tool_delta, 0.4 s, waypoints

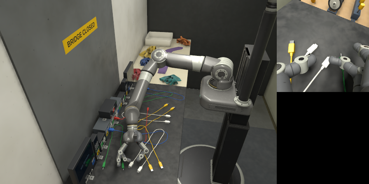R -62 1010 746, 2 68 -74, -99 -10 -12, 28, tips 0 -27 159, 30 84 177, 0 24 160, -30 84 177. Camera 1047, -2 58 82, 100 3 0

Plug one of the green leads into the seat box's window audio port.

R506523488500500500502t500496500i500540479m500497500r500540480
